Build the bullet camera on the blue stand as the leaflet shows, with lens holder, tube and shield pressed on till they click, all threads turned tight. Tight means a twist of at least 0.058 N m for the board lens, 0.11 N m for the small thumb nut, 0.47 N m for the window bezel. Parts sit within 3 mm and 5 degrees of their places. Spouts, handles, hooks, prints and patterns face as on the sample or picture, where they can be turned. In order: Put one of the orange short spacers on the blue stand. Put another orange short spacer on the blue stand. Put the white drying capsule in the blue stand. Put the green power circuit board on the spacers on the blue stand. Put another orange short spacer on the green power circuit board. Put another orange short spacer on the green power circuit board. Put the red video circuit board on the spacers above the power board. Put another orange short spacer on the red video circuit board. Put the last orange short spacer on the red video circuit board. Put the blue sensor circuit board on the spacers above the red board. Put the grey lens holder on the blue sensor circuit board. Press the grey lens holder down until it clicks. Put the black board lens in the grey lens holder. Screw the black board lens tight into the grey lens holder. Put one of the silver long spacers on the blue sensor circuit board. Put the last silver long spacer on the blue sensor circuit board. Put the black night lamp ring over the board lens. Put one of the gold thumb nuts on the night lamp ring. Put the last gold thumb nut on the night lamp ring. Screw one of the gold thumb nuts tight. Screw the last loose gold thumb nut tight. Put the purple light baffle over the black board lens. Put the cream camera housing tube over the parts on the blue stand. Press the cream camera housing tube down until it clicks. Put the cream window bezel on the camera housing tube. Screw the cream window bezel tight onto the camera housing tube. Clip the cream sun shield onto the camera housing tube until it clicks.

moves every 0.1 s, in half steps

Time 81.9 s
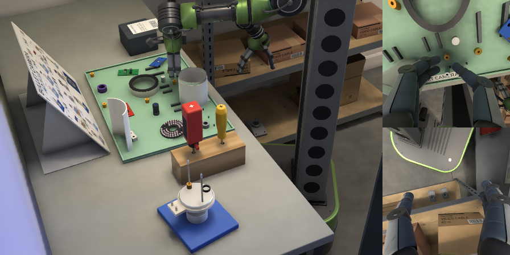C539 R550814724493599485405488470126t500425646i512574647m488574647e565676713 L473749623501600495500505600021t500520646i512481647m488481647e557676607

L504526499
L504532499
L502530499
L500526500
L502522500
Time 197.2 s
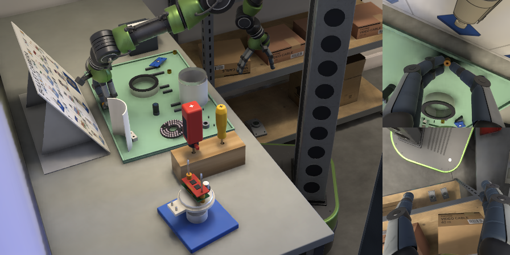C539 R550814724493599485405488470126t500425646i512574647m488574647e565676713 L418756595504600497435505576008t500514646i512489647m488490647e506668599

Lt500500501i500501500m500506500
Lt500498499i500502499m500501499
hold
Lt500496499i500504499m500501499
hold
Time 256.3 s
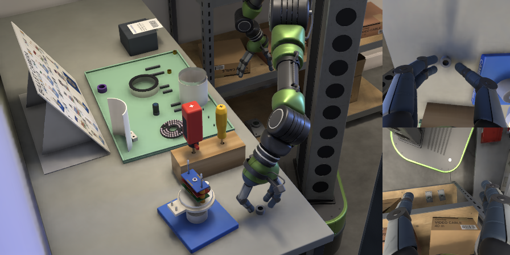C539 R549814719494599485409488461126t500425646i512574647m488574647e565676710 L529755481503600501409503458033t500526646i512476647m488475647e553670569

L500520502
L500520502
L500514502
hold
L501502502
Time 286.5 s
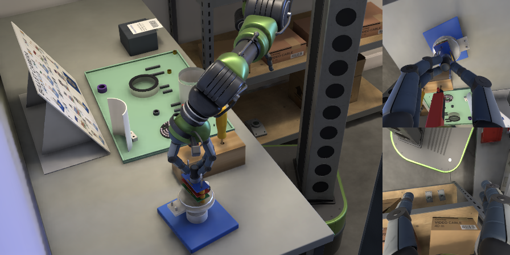C539 R549814719494599485409488461126t500425646i512574647m488574647e565676710 L489717476504600501401504484016t500517646i512484647m488486647e538663557

L502496500500364500500t500505500i500495500m500495500
L502494499498364501500t500496499i500503499m500501500
L500496498497400503500t500493498i500506499m500504499
L500496498497454503500t500494500i500506500m500505500
L498498501498530501500t500496500i500505500m500504500
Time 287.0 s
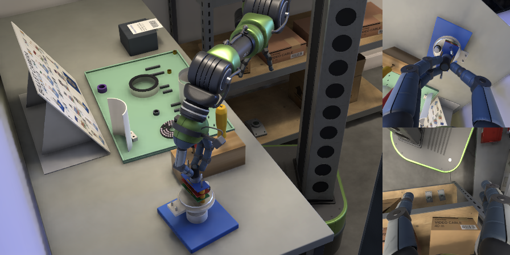C539 R549814719494599485409488461126t500425646i512574647m488574647e565676710 L489717475502600503434503425012t500515646i512485647m488486646e538667565

L499498504500592500500t500499499i500502499m500501500
L501498504500634500500t500498498
L501498504500642502500t500498499i500501499
L501498502499608504500t500499500i500501500
L500498502499554504500t500501501i500499501m500499500
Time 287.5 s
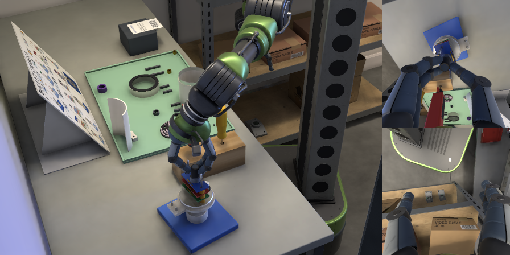C539 R549814719494599485409488461126t500425646i512574647m488574647e565676710 L489717476503600500400503494012t500515645i512485647m488487646e538663557

L500496500500474502500t500503501i500498501m500497501
L500496500500410500500t500504500i500496500m500496500
L502496500500368500500t500505500i500495500m500495500
L504496501498360501500i500497500
L502494500498396501500i500499500
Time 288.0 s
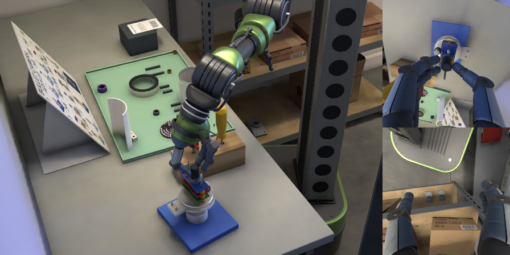C539 R549814719494599485409488461126t500425646i512574647m488574647e565676710 L490717476503600503424504435022t500520646i512480647m488482646e538666563

hold
L498496500498476501500i500500499
L500498500
hold
hold
hold
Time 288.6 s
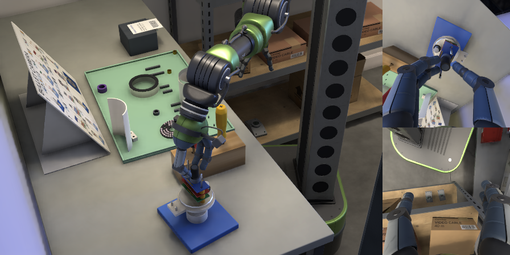C539 R549814719494599485409488461126t500425646i512574647m488574647e565676710 L489717475502600502436503423023t500521646i512480646m488481647e538667565

L503498503500496500500t500494500i500504500m500505500
L503500503500502500500
L501500502500540500500t500494500i500504500m500505500
L499498504500590500500t500495500i500505500m500505500
L501498504500628500500t500499500
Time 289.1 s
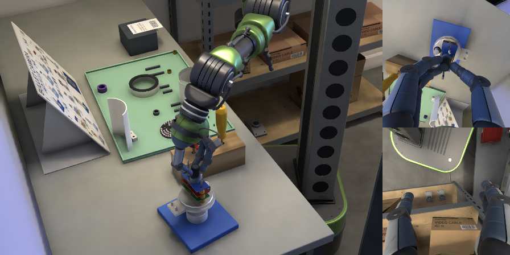C539 R549814719494599485409488461126t500425646i512574647m488574647e565676710 L489717476503600502418504442012t500515646i512484647m488487647e538666564

L501498504500644502500i500500499m500500499
L501498504500616502500i500499500m500499500
Lt500501500i500498500m500497500
L500496500500490502500t500502500i500497500m500496500
L502496500500420500500t500504500i500496500m500495500
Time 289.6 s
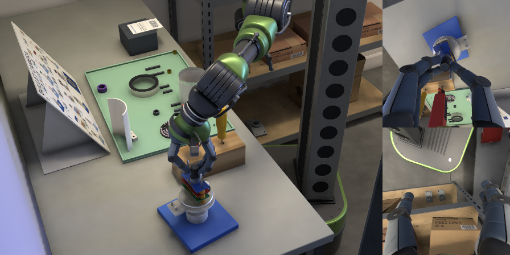C539 R549814719494599485409488461126t500425646i512574647m488574647e565676710 L489718476504600501401504489016t500517646i512482647m488485646e538663557

L502496500500374500500t500505500m500495500
L502494500500358502500t500496499i500503500m500502500
L500494498497384503500t500493499i500505500m500504500
L500496498497428503500t500493499
L500500500498502501500i500505500m500505500
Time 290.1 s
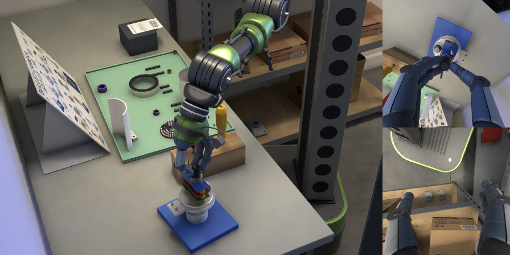C539 R549814719494599485409488461126t500425646i512574647m488574647e565676710 L489717476502600503435503424012t500514646i512483647m488486646e538667564

L500498502500570500500i500503499m500501500
L501498504500620500500t500498499
L501498504500646502500t500496499i500504499m500501500
L501498504499624504500t500498500i500502500m500501500
L500498502499582504500t500501500i500500501m500501500
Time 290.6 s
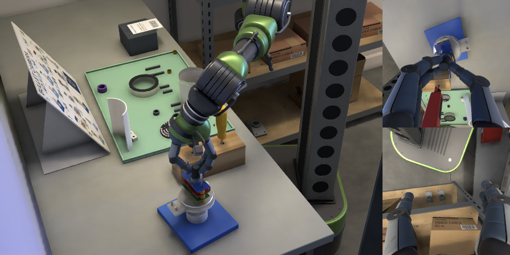C539 R549814719494599485409488461126t500425646i512574647m488574647e565676710 L489717476504600501401504490011t500513646i512484647m488487647e538663558

L500498500500506502500t500503500i500498500m500498500
L500498500500432500500t500504500i500497500m500496500
L502496500500380500500t500504500i500495500m500495500
L504494501500358502500t500502500i500500499m500498500
L502494500497378503500t500497499i500504498m500502499
